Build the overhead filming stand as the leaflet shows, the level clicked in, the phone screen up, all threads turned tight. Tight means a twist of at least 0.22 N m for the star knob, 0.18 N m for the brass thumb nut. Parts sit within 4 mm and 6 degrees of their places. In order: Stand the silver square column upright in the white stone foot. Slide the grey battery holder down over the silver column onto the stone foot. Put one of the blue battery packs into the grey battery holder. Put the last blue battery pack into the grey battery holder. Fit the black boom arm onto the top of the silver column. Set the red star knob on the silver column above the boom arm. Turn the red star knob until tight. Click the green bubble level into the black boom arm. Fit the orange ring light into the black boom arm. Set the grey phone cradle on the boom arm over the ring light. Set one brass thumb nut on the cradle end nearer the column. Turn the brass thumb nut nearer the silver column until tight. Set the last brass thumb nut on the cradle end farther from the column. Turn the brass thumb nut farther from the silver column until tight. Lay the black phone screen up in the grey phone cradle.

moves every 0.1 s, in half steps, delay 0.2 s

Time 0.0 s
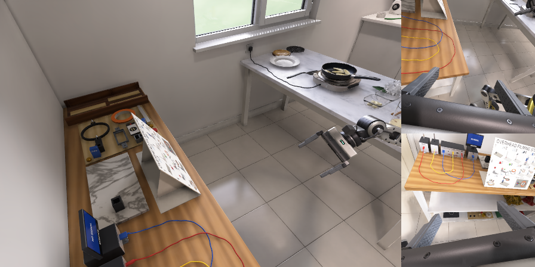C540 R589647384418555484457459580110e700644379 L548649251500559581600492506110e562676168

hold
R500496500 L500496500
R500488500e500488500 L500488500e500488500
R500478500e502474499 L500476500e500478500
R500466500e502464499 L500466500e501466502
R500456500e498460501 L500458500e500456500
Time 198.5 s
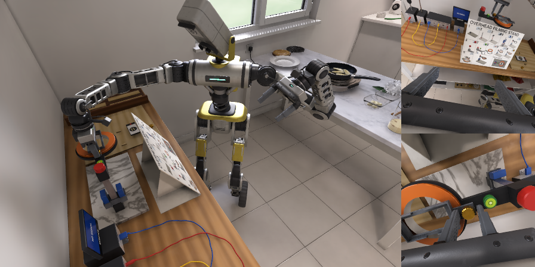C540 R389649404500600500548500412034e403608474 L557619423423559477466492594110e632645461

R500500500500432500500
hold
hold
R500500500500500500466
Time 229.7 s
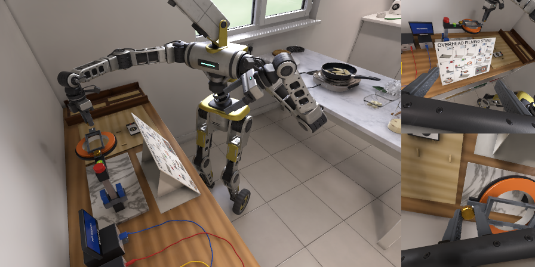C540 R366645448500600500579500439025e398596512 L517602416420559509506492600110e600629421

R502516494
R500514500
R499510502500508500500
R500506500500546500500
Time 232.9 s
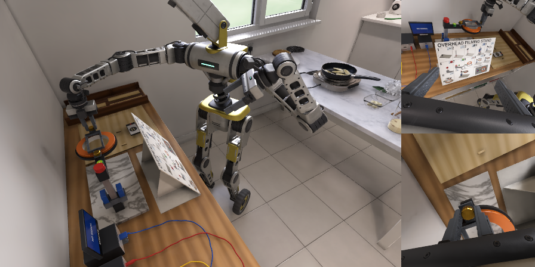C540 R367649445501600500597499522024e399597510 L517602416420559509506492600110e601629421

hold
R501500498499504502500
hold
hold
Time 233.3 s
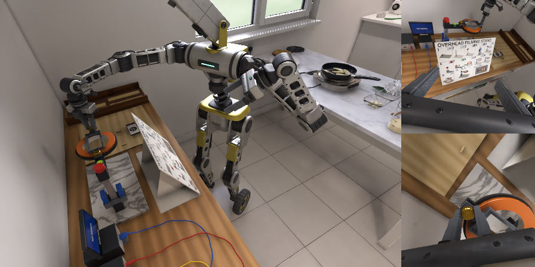C540 R367649446501600500598499482024e399598510 L517602416420559509506492600110e601629421

R500498500500500500510
R500496500500492500500
R499496502499454502500
R499498502499412502500
R497500501500390500500
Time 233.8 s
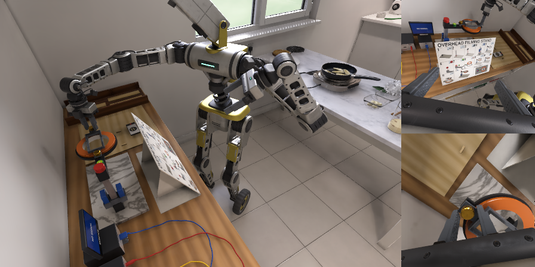C540 R367649445501600500599499484034e399597510 L517602416420559509506492600110e601629421

R498500499500386500500
R501500498500386500500e501492498
R500500500500386500500
R500500500500386500500
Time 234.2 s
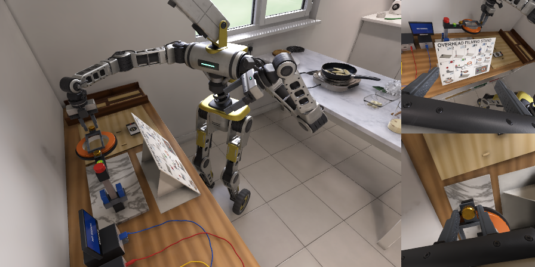C540 R367649446500600500590500544034e399597510 L517602416420559509506492600110e601629421

R500500500500388500500
R500500500500386500500
R500500500500386500500
R503500499500386500500
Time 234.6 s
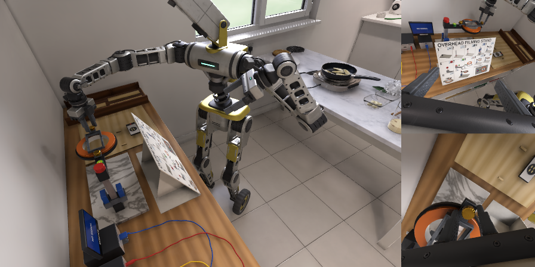C540 R367649446500600500518500598034e399597510 L517602416420559509506492600110e600629421

R503500499500386500500
R500500500500386500500
R500502500500386500500
R500500500500386500500
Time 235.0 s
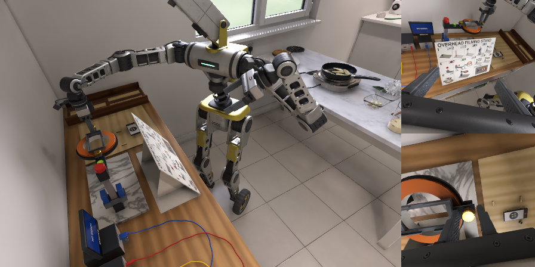C540 R367649446500600500439500579034e399597510 L517602416420559509506492600110e600629421

R500500500500386500500
R500500500500386500500
R500500500501386498500
R500500500501386498500
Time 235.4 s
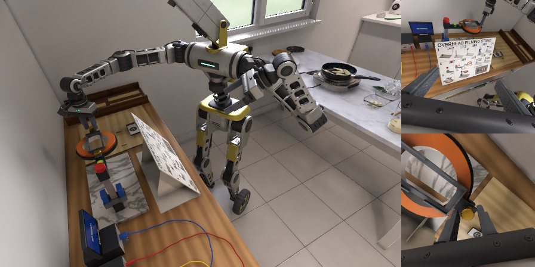C540 R367649446500600500400500508034e399597510 L517602416420559509506492600110e600629421

R500500500500386500500
R500500500500386500500
R500500500500386500500
R500500500500386500500
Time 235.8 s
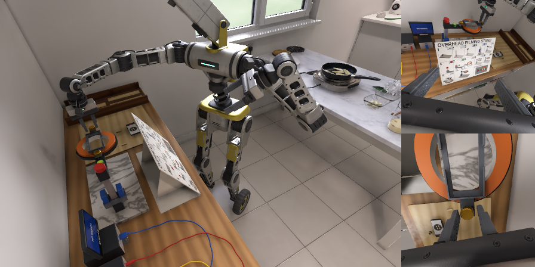C540 R367649446500600500427500432034e399597510 L517602416420559509506492600110e600629421

R500500500500386500500
R500500500500388500500
R503502499501386498500
R503502499501386498500
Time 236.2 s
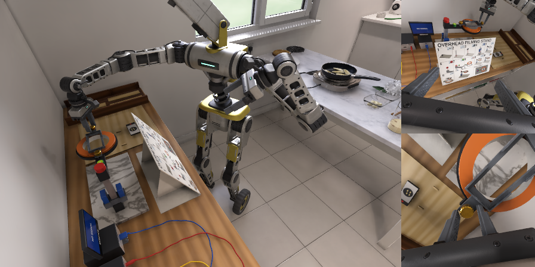C540 R367649446500600500501500400034e399597510 L517602416420559509506492600110e600629421

R500500500500394500500
R503500499500432500500
R503500499500474500500
hold
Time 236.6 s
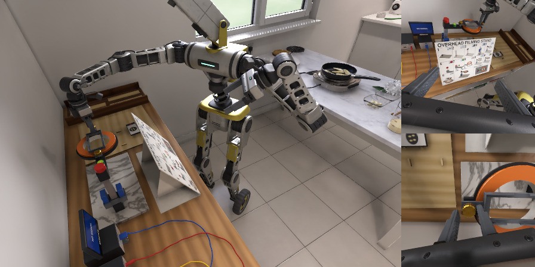C540 R367649446500600500573500432034e399597510 L516602416420559509506492600110e600629421

R502500501500500500466
hold
hold
hold
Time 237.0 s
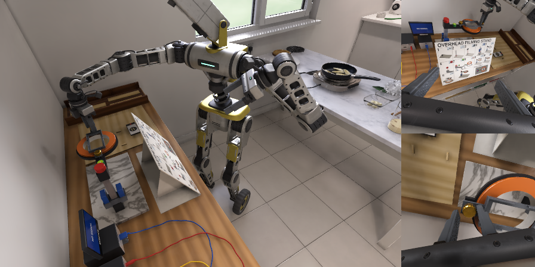C540 R367649446500600500581500441032e399597510 L517602416420559509506492600110e600629421

R493504508501510498500
R497502509503548499500
R498500510503588499500
R499502508503610499500
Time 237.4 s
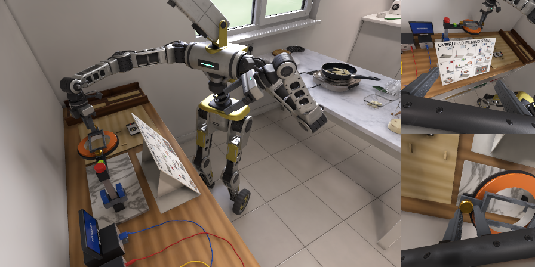C540 R367649444500600499580499440023e399598510 L516602416420559509506492600110e600629421

R500502504503616499500
R504504501502616501500
R506506496500616500500
R508506490498614499500e501496498
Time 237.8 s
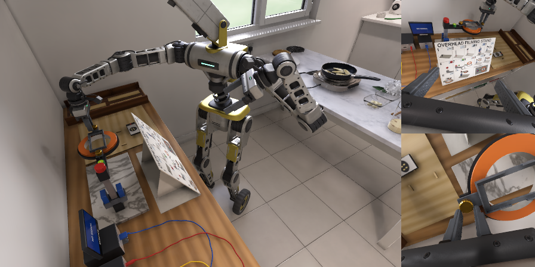C540 R366649446500600500520500402022e399598510 L516602416420559509506492600110e600629421

R509508486498614499500 L501502496
R511508483498614499500
R511510483496616499500
R511512481496616500500
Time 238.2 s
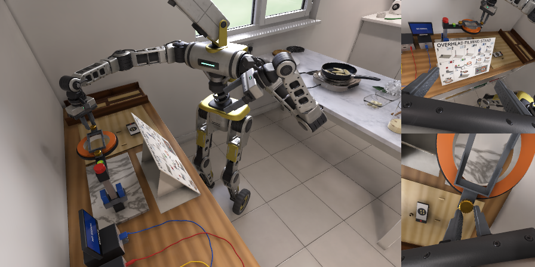C540 R366648448499600501441501419022e399596511 L517602417420559509506493600110e600629421

R510512478496614500500
R510512478496612500500
R509512482496614500500 L498502495
R504512482496614500500
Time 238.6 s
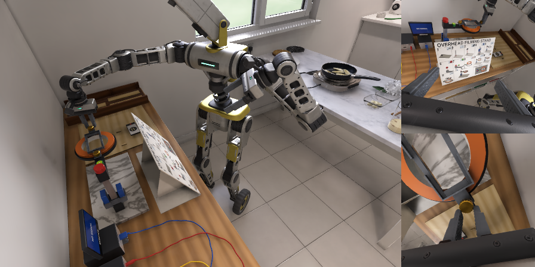C540 R366648448500600502401500490022e399597511 L517602417420559509506493600110e600629421

R502512484497614501500
R499510487497616501500
R495510490497616501500
R492510493499616502500
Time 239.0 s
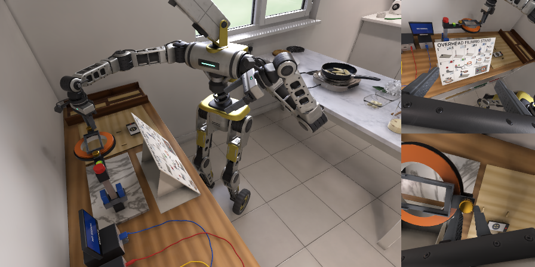C540 R368648447500600501425500566022e399597510 L517602417420559509506492600110e601629421

R490510498499616502500
R489510502499618502500
R485508507501620503500
R483508511503620503500
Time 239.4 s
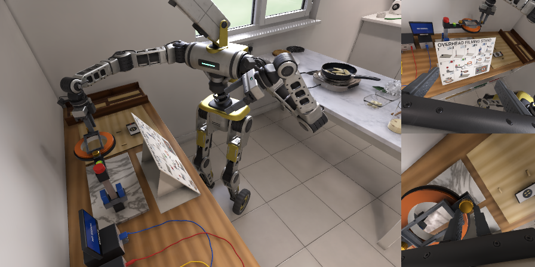C540 R369649444501600500496500600022e399597509 L517602416420559509506492600110e601629421

R482506515505622504500
R481504516505622504500e497490501
R483502517508620503500
R484500520506618502500
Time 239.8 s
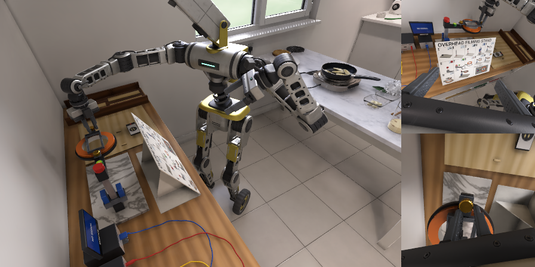C540 R369649443502600498571500570022e399598510 L517602416420559509506492600110e601629421

R488500521506610502500
R489502519506574502500
R491502520506532502500
R493502519
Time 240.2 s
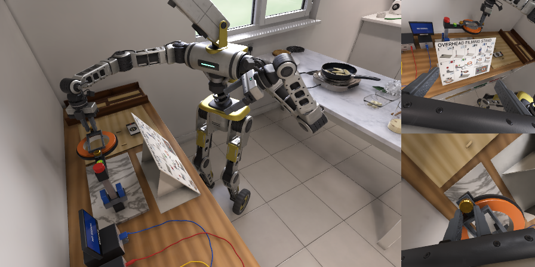C540 R368649443501600497600499496022e399597510 L517602416420559509506492600110e601629421

hold
hold
R494500517506502500512
R492496516506494500500
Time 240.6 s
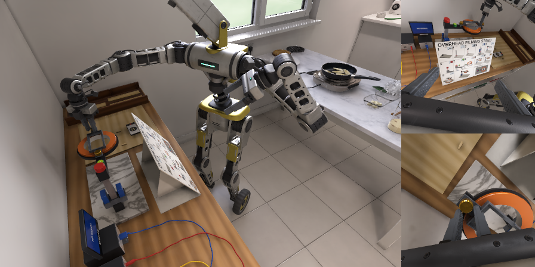C540 R368649443500600497599499483022e399597510 L517602416420559509506492600110e601629421

R497498509503454499500
R499498502502412501500
R500500500502392501500 L503500499
R500500500500386500500
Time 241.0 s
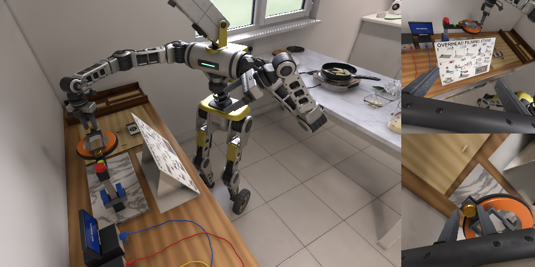C540 R367649445501600499600499496034e399596510 L516602417420559509506492600110e600629421

R497500501500386500500 L498500499
R497500501499386502500 L498500499
R498500499500386500500
R500500500500386500500
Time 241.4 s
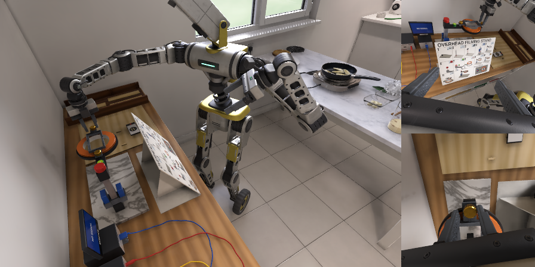C540 R367649445500600500572500570034e399597510 L517602416420559509506492600110e600629421

R500500500500386500500
R500500500498386499500
R503500499500386500500
R503500499500386500500
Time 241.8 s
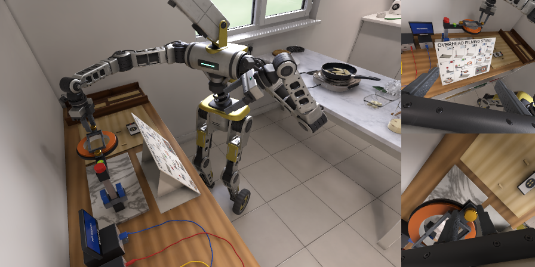C540 R367649446500600500497500600034e399597510 L517602416420559509506492600110e600629421

R501500498500386500500 L500500500
R503502499500386500500
R503502499500386500500
R499500502500386500500
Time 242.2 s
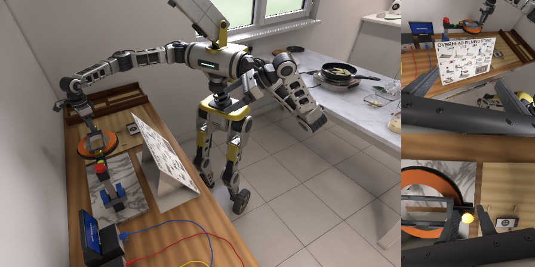C540 R367649446500600500431500573034e399597510 L517602416420559509506492600110e601629421

R499500502501386498500
R500500500501386498500
R498500499500386500500
R497500501500386500500
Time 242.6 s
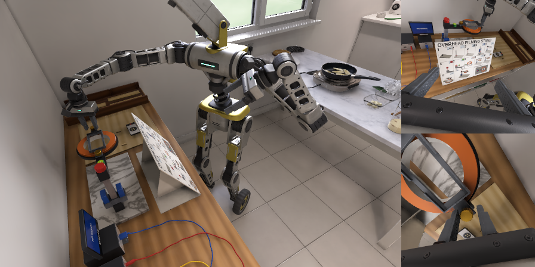C540 R367649445500600500401500488034e399597510 L517602416420559509506492600110e601629421

R497500501500386500500
R500500500500386500500
R500500500500386500500
R500500500500386500500
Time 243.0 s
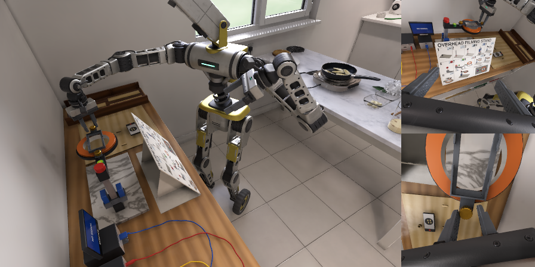C540 R367649445500600500442500418034e399597510 L517602416420559509506492600110e601629421

R500500500500386500500
R500500500500386500500
R500500500500386500500
R500502500500394500500
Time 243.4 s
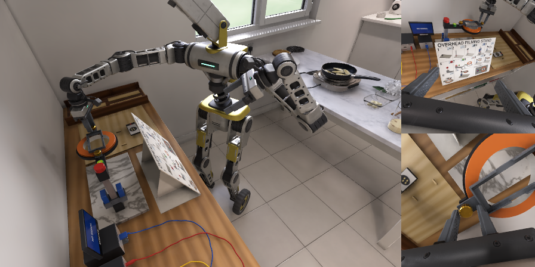C540 R367649445500600500522500402034e399598510 L517602416420559509506492600110e601629421

R500502500500432500500
R500500500
hold
R500500500500500500466
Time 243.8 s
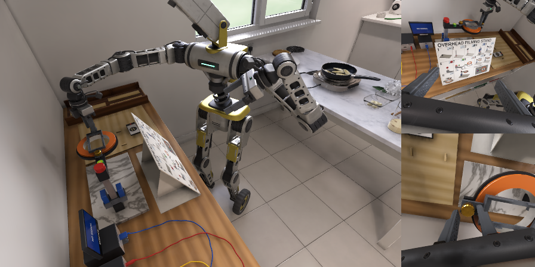C540 R367649445500600500578500437034e399598510 L517602416420559509506492600110e601629421

hold
hold
hold
R499500502500508500500
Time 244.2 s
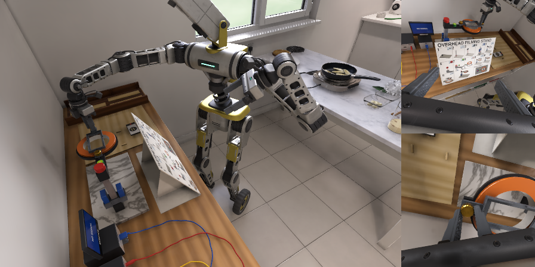C540 R367649445500600500581500441025e399598510 L517602416420559509506492600110e601629421

R499500502500546500500
R499502502500588500500
R500502500500610500500
R501502498500614500500e501492498
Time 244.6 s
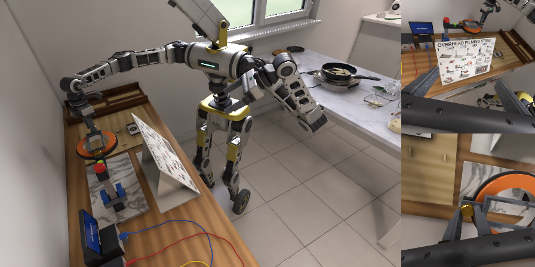C540 R367649445500600500572500431024e399598510 L517602416420559509506492600110e601629421

R501502496500614500500
R501504496500614500500
R504504495500612500500
R505504493500612500500
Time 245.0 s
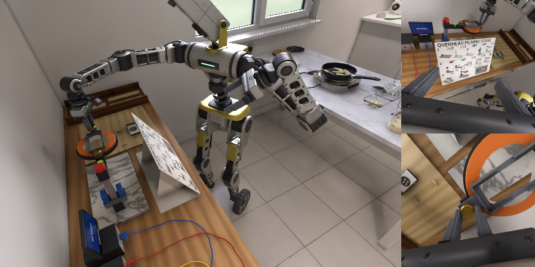C540 R367649446500600500499500400024e399597510 L517602416420559509506492600110e600629421

R503504491498614499500
R503504491497614501500
R504506489497612501500
R504506489497612501500
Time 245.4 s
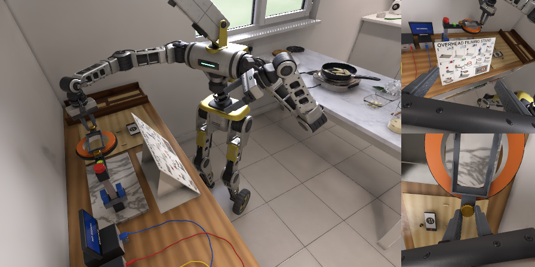C540 R367649447500600501425501434024e399597510 L517602417420559509506492600110e600629421

R503506491497614501500
R502506490497614501500
R502506490499612502500
R501506492499612502500
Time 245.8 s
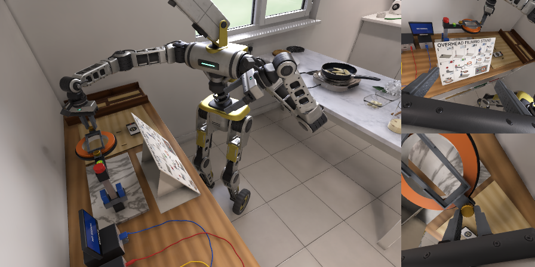C540 R367649447500600501401500511024e399597510 L517602417420559509506492600110e601629421

R500508494499614502500
R500508496499614502500
R500506496500614500500
R497506497500614500500
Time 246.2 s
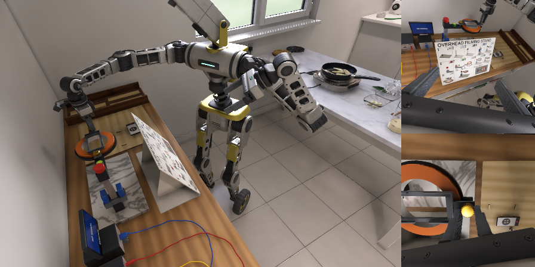C540 R367649446500600500441500581024e399597510 L517602416420559509506492600110e601629421

R496506499500614500500
R496506500499614502500
R496504500499614502500
R496504500499614502500
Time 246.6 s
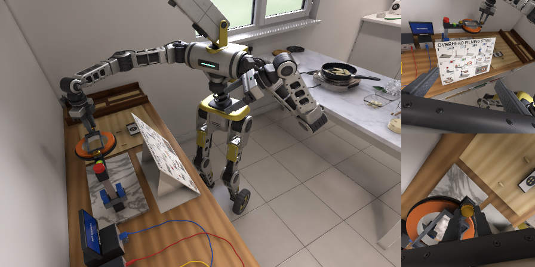C540 R368649445501600500520500598024e399597510 L517602416420559509506492600110e601629421

R495502502499614502500
R495502502502614501500
R495502502502614501500e502496501
R497502503501608503500
